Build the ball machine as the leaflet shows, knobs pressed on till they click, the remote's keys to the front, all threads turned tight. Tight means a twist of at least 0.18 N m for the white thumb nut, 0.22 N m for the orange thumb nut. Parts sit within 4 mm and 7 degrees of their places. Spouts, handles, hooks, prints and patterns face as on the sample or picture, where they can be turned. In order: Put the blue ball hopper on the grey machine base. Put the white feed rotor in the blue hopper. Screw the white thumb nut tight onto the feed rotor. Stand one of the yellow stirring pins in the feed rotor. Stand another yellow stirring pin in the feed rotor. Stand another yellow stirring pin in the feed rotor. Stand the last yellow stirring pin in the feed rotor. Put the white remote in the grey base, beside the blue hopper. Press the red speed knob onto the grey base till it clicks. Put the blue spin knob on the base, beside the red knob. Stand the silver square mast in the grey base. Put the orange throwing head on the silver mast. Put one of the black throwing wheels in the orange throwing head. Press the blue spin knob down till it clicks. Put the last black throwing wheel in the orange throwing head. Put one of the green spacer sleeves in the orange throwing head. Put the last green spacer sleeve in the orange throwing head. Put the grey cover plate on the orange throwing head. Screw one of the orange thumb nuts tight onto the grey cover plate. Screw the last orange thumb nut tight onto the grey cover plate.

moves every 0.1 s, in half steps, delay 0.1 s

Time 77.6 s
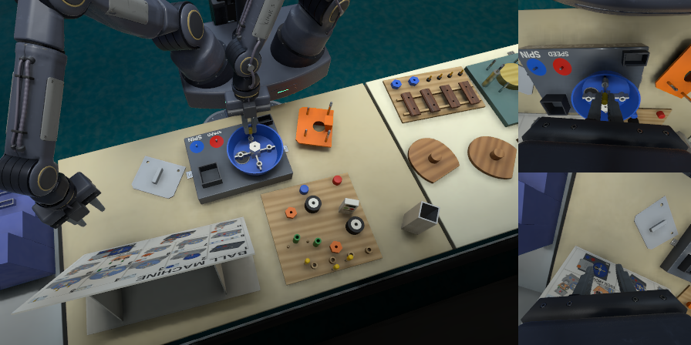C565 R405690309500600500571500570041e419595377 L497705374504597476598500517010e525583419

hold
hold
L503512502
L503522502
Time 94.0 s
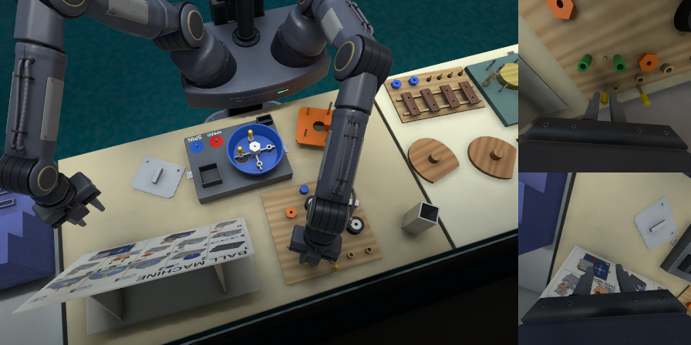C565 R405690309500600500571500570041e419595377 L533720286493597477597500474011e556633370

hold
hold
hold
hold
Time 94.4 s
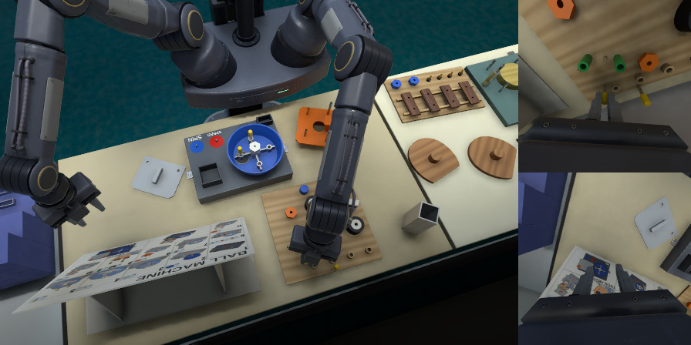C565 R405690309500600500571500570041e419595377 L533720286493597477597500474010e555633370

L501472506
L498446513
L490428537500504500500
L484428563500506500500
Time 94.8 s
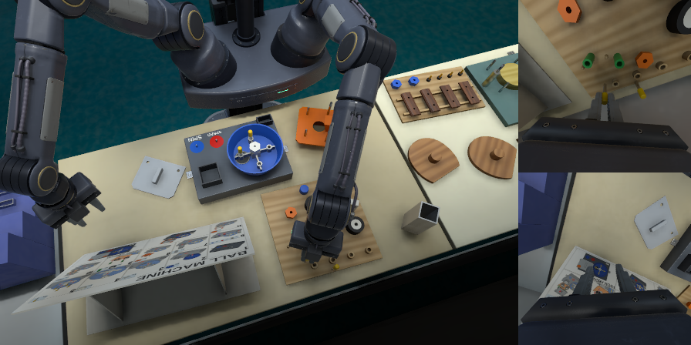C565 R405690309500600500571500570041e419595377 L532711289493597477596500473010e557625373

L479432582500506500500
L477446592500508500500
L473456600500508500500
L474466603502508501500
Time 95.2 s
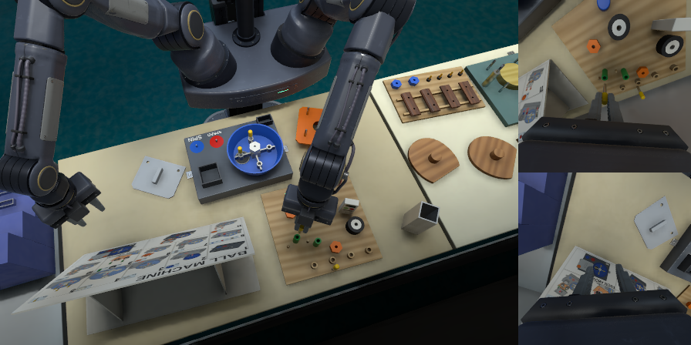C565 R405690309500600500571500570041e419595377 L527699308492597476595500468010e559605385

L471474606502508501500e511442556
L470478605502508501500e510450554
L470482607501510498500
L471486606501510498500
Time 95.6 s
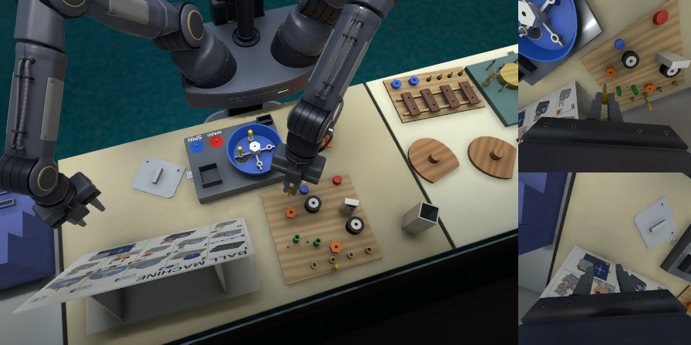C565 R405690309500600500571500570041e419595377 L520694330491597477592500462010e561593398

L472492609500508500500
L470498607502508501500
L471504606502508501500
L472510601500508500500
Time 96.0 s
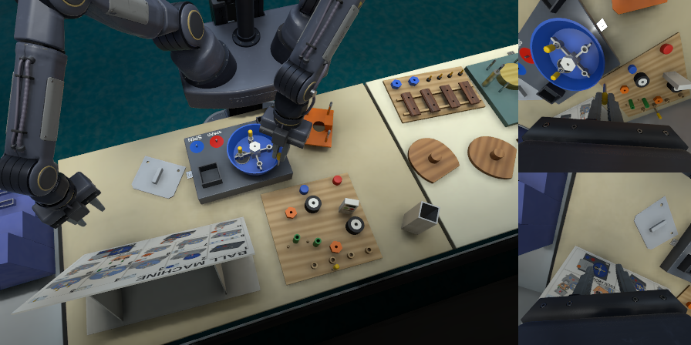C565 R405690309500600500571500570041e419595377 L514694353489597478590500456010e559584410

L478520583500508500500
L484530563
L492532534502502501500
L498526513
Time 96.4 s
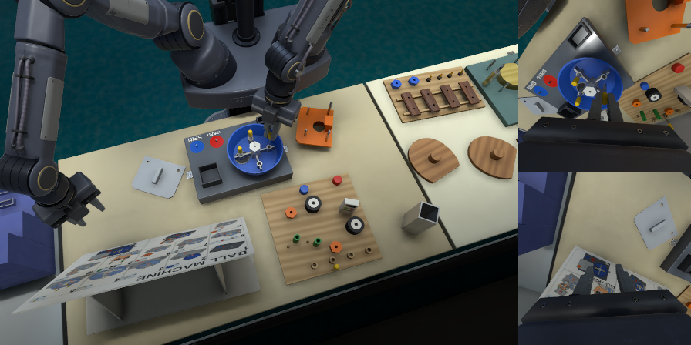C565 R405690309500600500571500570041e419595377 L510700366488597478588500453010e554582413

L502514504
L502504501
hold
hold
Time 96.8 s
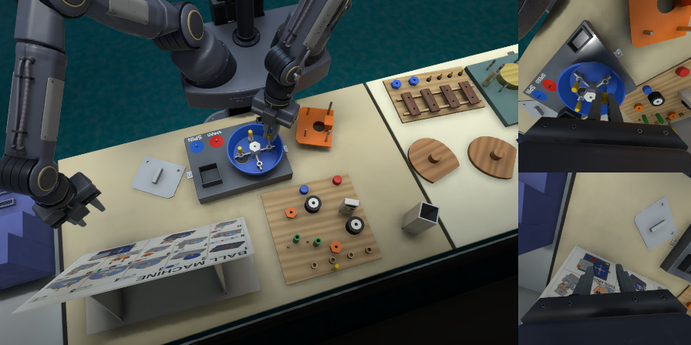C565 R405690309500600500571500570041e419595377 L510702366488597479588500453010e553583411

hold
hold
hold
hold
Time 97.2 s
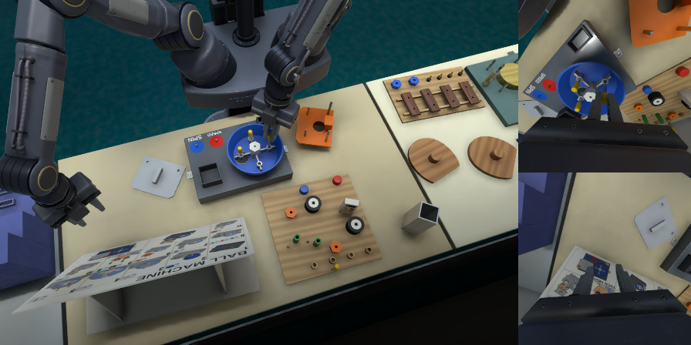C565 R405690309500600500571500570041e419595377 L510702366488597479588500453010e553583411

L500506503
L500514503
L500520503
L500520503
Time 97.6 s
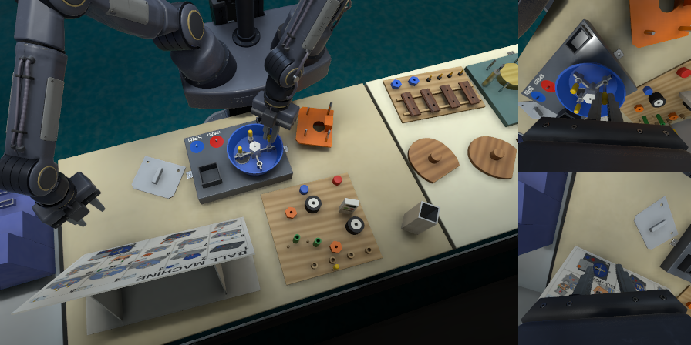C565 R405690309500600500571500570041e419595377 L510705366488597479588500453010e551584410

L502512504
L500504503500502500500
hold
hold
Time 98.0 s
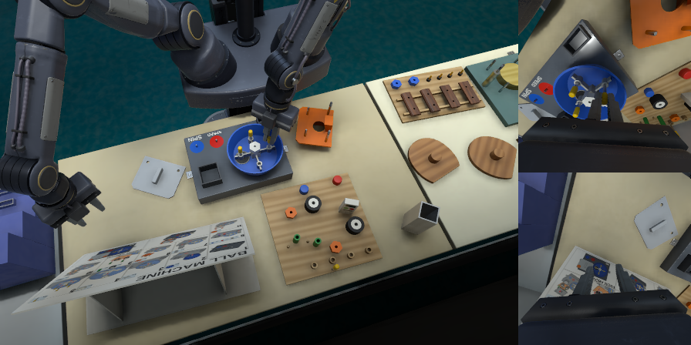C565 R405690309500600500571500570041e419595377 L510705366488597479588500452010e550584409

L502514501
L502522501
L502526501
L500528500
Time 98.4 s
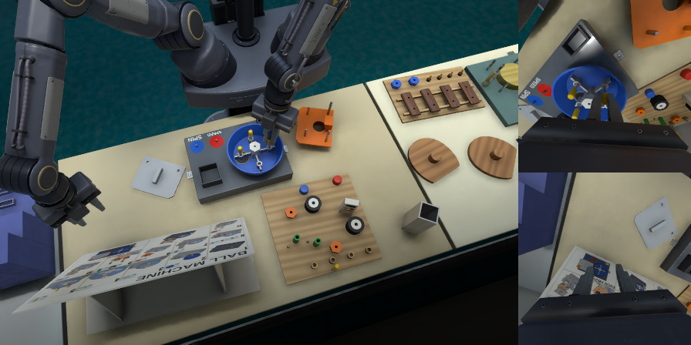C565 R405690309500600500571500570041e419595377 L510708366488597479588500452010e549585407

L500528500
L500526500
L500526500
hold
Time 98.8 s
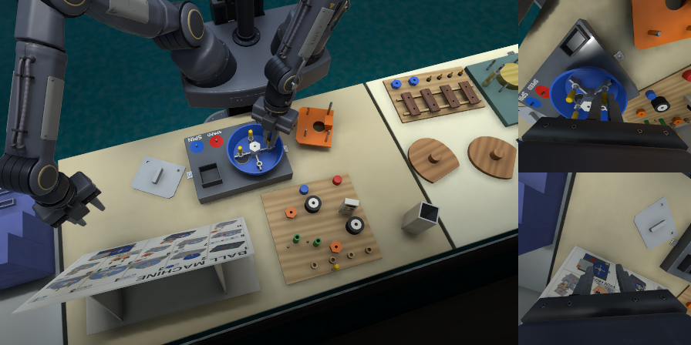C565 R405690309500600500571500570041e419595377 L510709366488597478588500452010e548585406

hold
hold
L500514500500500500510
L500502503
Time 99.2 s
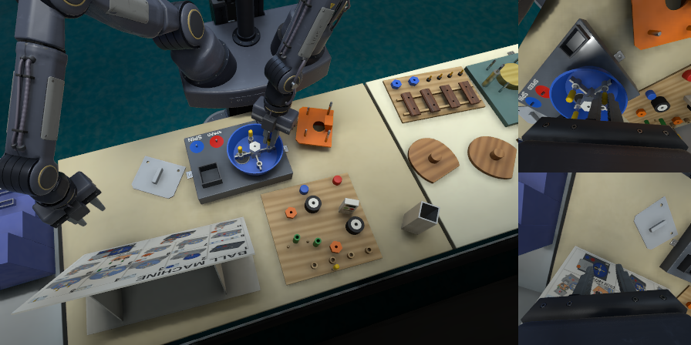C565 R405690309500600500571500570041e419595377 L510709366488597478588500452010e548585407

L500500503
L500498503500500500500
hold
hold
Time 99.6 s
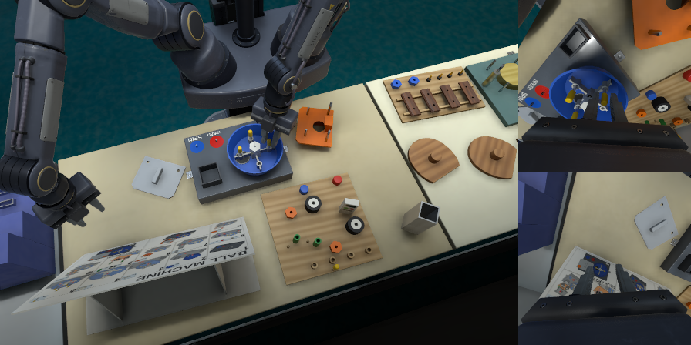C565 R405690309500600500571500570041e419595377 L510709366488597479588500452020e548585407

hold
L503476500500500500505
L505452494500498500500
L516442475499494502500
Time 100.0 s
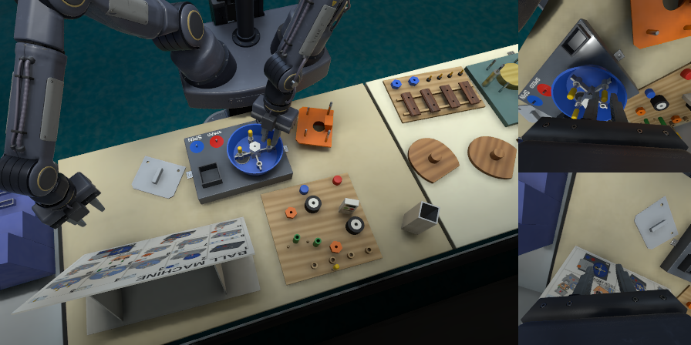C565 R405690309500600500571500570041e419595377 L510704366489597479588500453023e552584410

L527446450496492502500
L536456427496488502500
L540470415493486502500
L546484407493484502500
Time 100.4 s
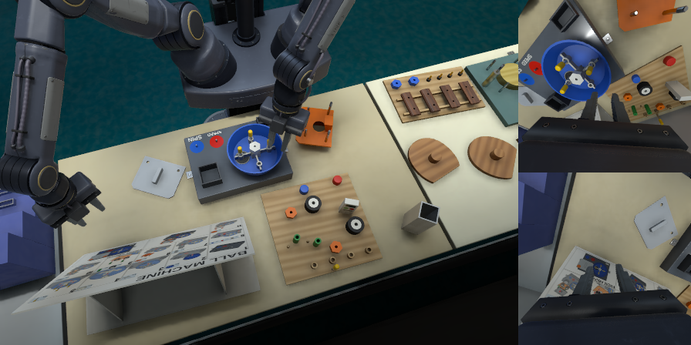C565 R405690309500600500571500570041e419595377 L517694351489596475592500460025e560584410

L549494407493484502500
L547500406493484502500
L546502407492484501500
L547506406492484501500
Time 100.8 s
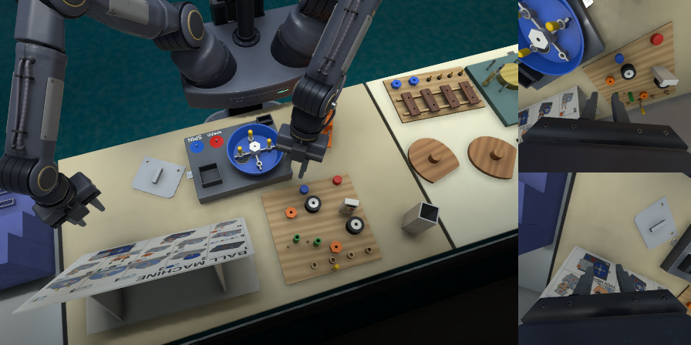C565 R405690309500600500571500570041e419595377 L527694330491595469596500471025e562590402

L548510409492484501500e513540452
L548516409492484501500
L547518410492484501500
L545520412493484502500
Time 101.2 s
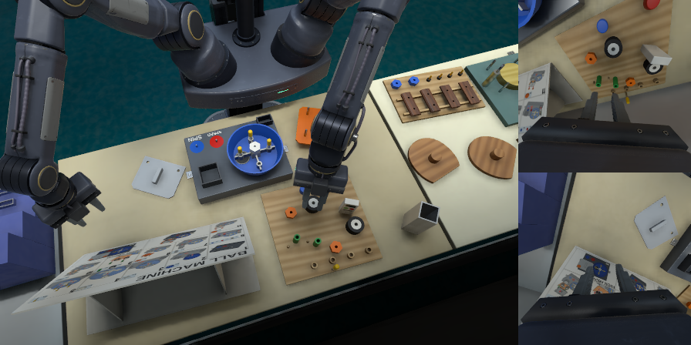C565 R405690309500600500571500570041e419595377 L537698310494593463599500483025e564599392

L545524409492484501500
L545530409492484501500
L543534415493486500500
L537536430493488500500
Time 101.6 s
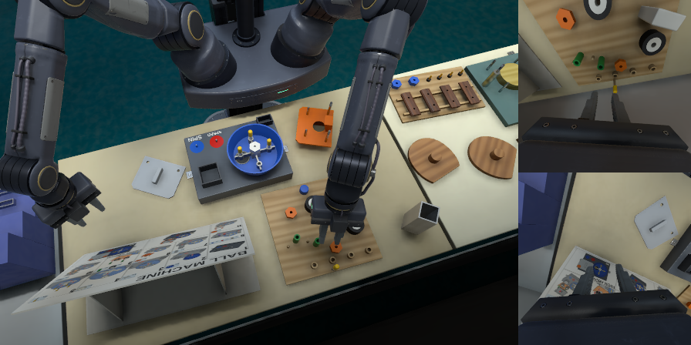C565 R405690309500600500571500570041e419595377 L547704290498591459600500494025e564612381

L530536445494490501500
L518530466496494499500
L509524484
L502512497
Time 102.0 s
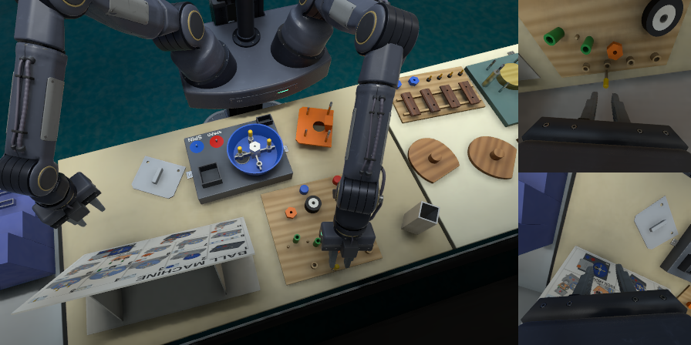C565 R405690309500600500571500570041e419595377 L551711282500590457600500499025e563621376

hold
L500498503499500502500
hold
hold
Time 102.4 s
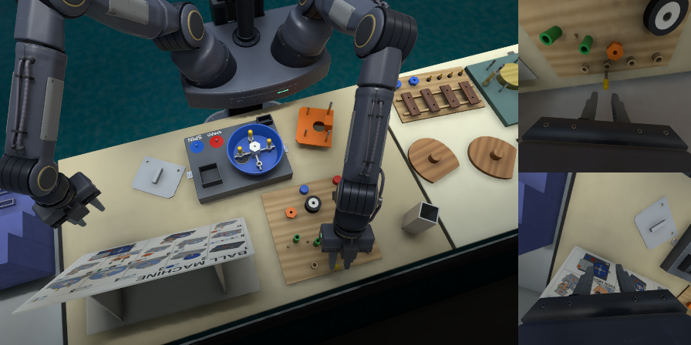C565 R405690309500600500571500570041e419595377 L551712281500590456600500499025e564622376

hold
hold
hold
L502518504
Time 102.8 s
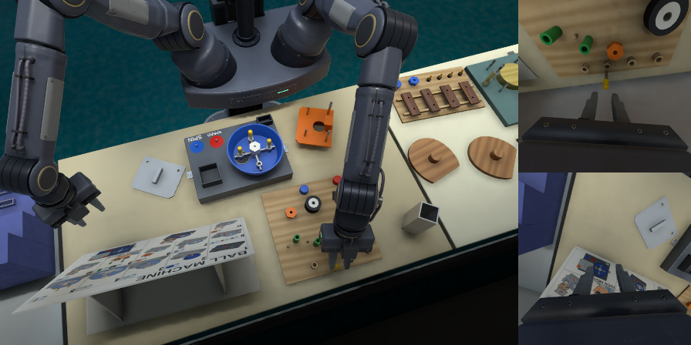C565 R405690309500600500571500570041e419595377 L551712281499590456600500499025e564622376

L502536504
L502540504
L502528501
L500516503
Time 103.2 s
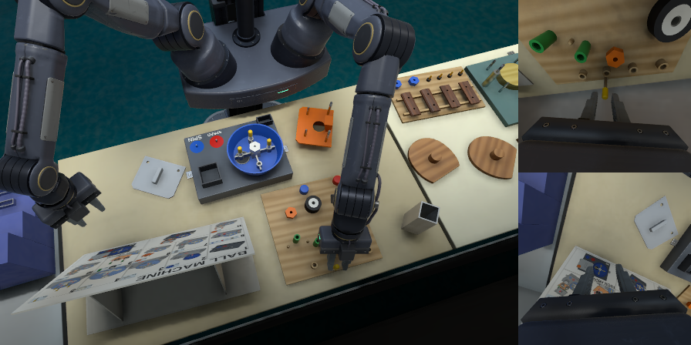C565 R405690309500600500571500570041e419595377 L551720282500590456600500499025e563625374

hold
hold
L502498501500498500475
hold
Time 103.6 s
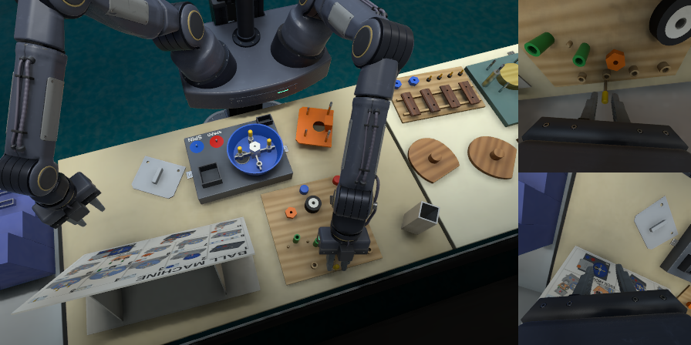C565 R405690309500600500571500570041e419595377 L551720282500590456600500500025e563626374

hold
hold
hold
hold
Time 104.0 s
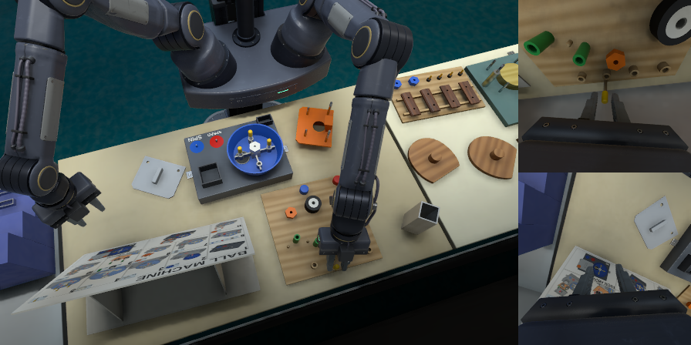C565 R405690309500600500571500570041e419595377 L551720282500590456600500500025e563626374

hold
hold
hold
hold
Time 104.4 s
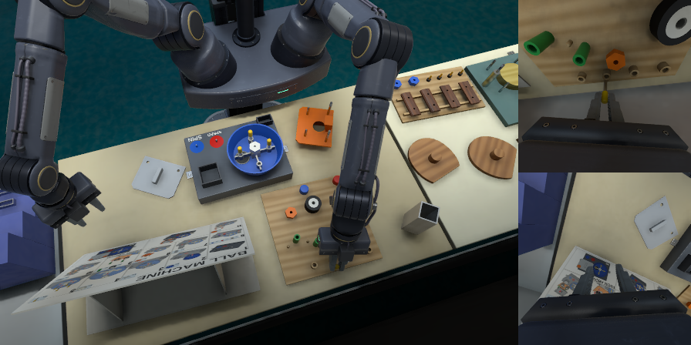C565 R405690309500600500571500570041e419595377 L551720282500590456600500500010e563626374

hold
hold
L498472506
L492446514
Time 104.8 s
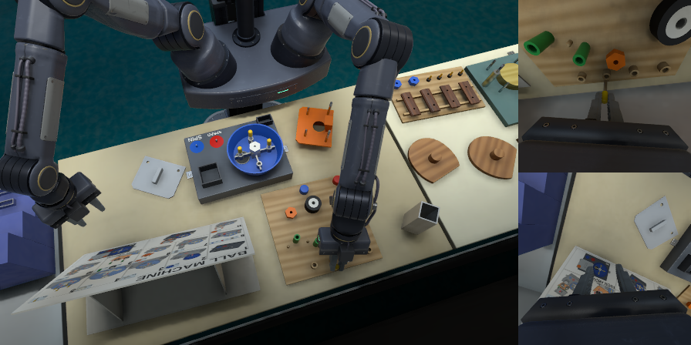C565 R405690309500600500571500570041e419595377 L551718282500590456600500500010e563625374

L479428535
L466426557
L454432573
L448448581
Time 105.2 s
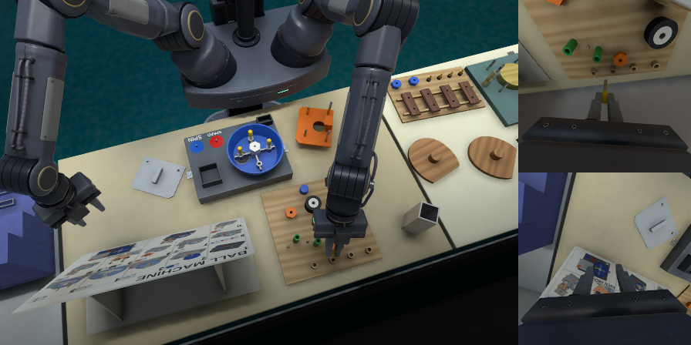C565 R405690309500600500571500570041e419595377 L543702294500590456600500500010e560609383

L442458589
L441466590
L438472594500498500500
L439478592
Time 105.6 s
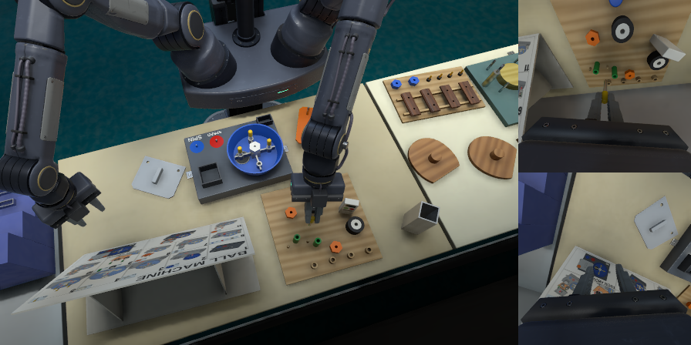C565 R405690309500600500571500570041e419595377 L531696311500590456600500501010e551594395

L439482592e461458553
L438486594e461464553
L437492595e454468553
L438496594
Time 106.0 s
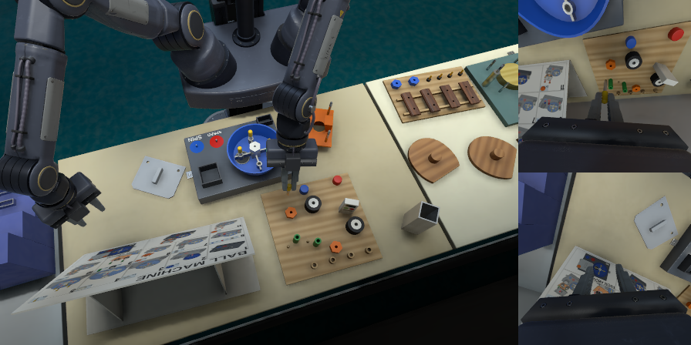C565 R405690309500600500571500570041e419595377 L518693331500590456600500501010e542585407

L439504592500498500500
L441512590
L452520571
L467530555
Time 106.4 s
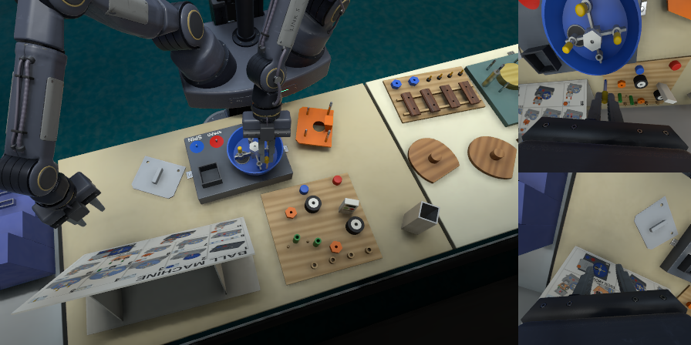C565 R405690309500600500571500570041e419595377 L505695348501589455600500502010e529582418

L482532531
L493526512
L500514503
hold
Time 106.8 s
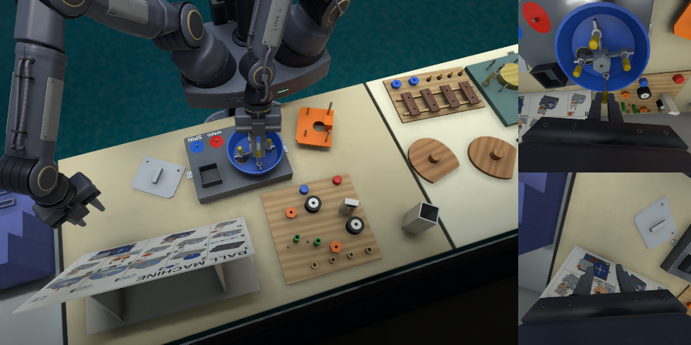C565 R405690309500600500571500570041e419595377 L503701352501590456600500502010e522584419

hold
L500498503
hold
hold
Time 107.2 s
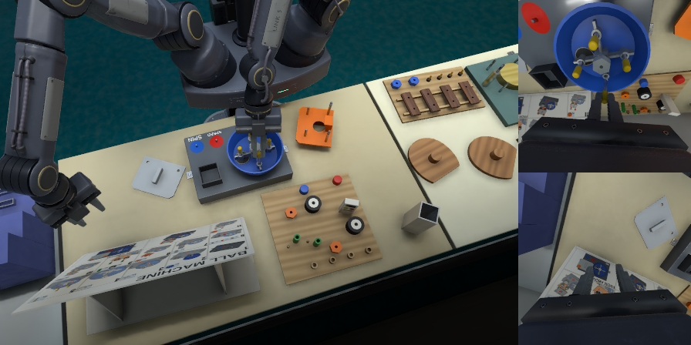C565 R405690309500600500571500570041e419595377 L503701352501590456600500502010e522584419

hold
hold
hold
L502506504
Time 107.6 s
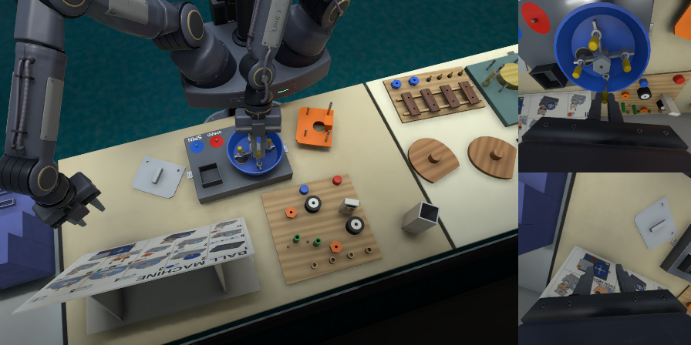C565 R405690309500600500571500570041e419595377 L503701352501590456600500502010e522584419

L502516504
L500520503
L503520502
L503512502
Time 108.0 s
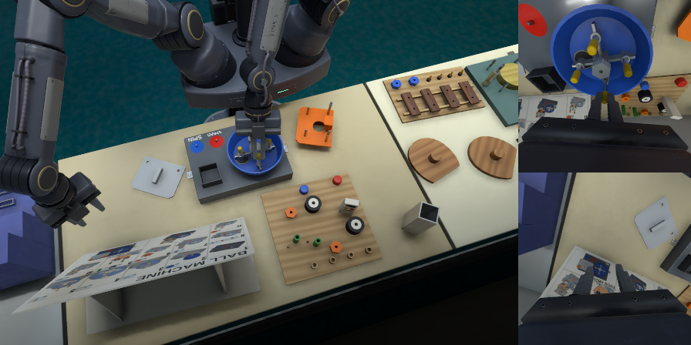C565 R405690309500600500571500570041e419595377 L503705353501590456600500502010e518586418

hold
hold
L502514501
L502522501
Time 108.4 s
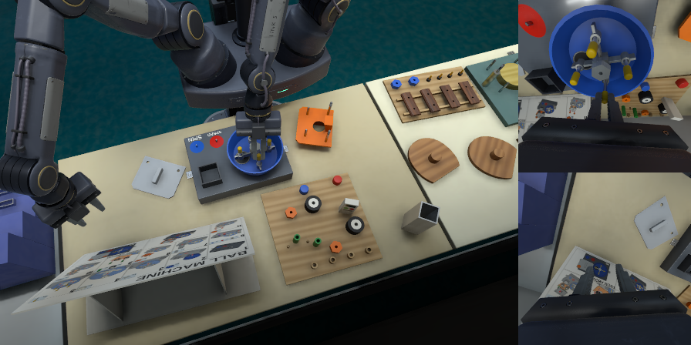C565 R405690309500600500571500570041e419595377 L503705353501590456600500502010e517586418

L503524500
L503526500
L502526497
L502524497
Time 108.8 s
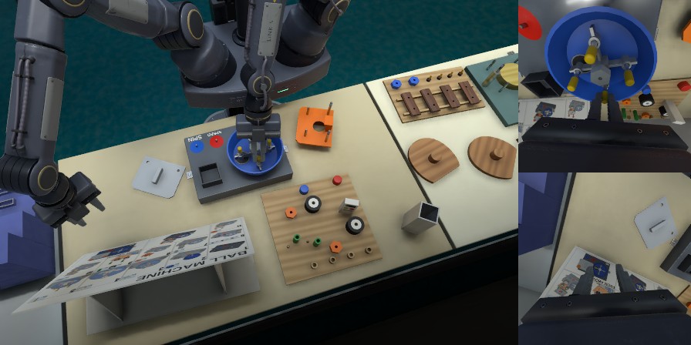C565 R405690309500600500571500570041e419595377 L503708353501590456600500502010e514588417

L502526497502500501500
hold
hold
L503512500502500501510
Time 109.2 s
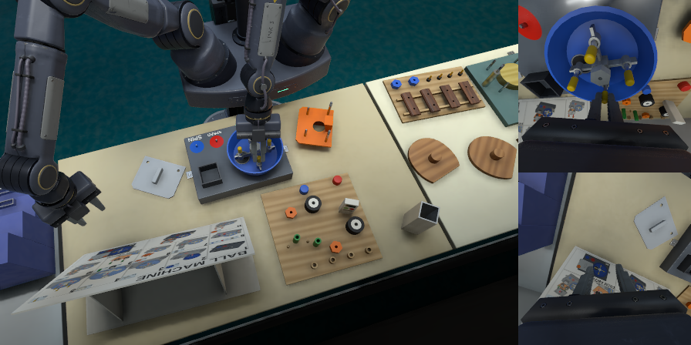C565 R405690309500600500571500570041e419595377 L503708353501590456600500502010e514588416

L502502501
L503500502
L503498502500498500500
hold
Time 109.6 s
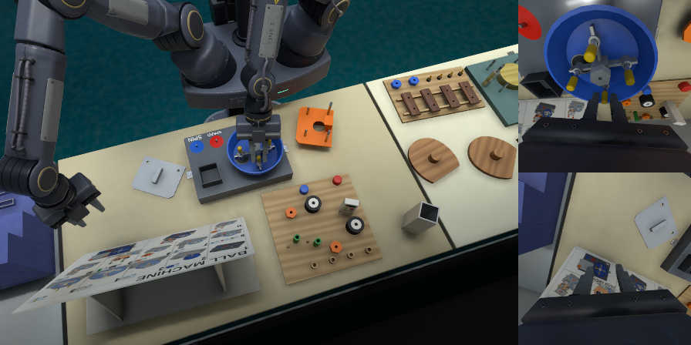C565 R405690308500600500571500570041e419595377 L503708353501590456600500502020e515588416

hold
hold
hold
hold
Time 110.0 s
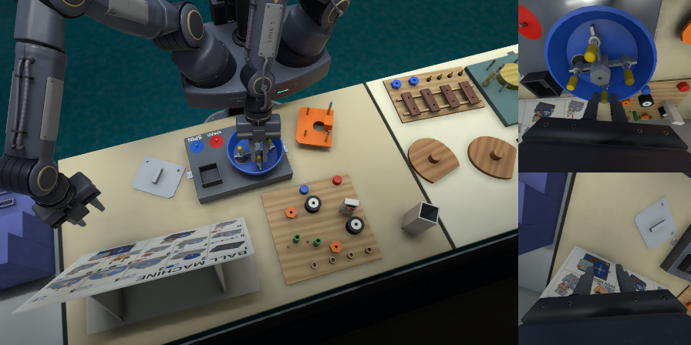C565 R405690309500600500571500570041e419595377 L503708353501590456600500503020e515588416

hold
L503478500500502500530
L508458499
L528450489506502499500
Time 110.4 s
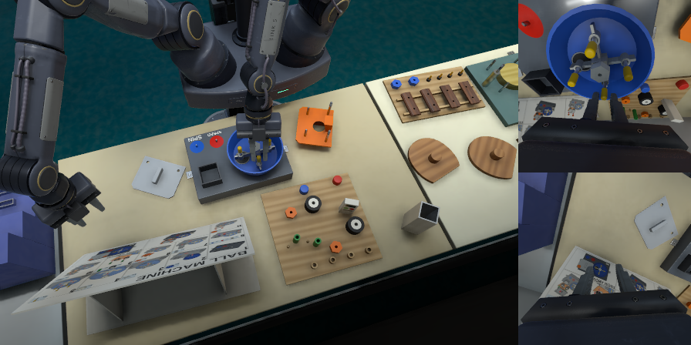C565 R405690309500600500571500570041e419595377 L504702352501590457600500502033e520585417

L551452478512504501500
L571460465516506502500
L583474462517508500500
L590484459518510499500
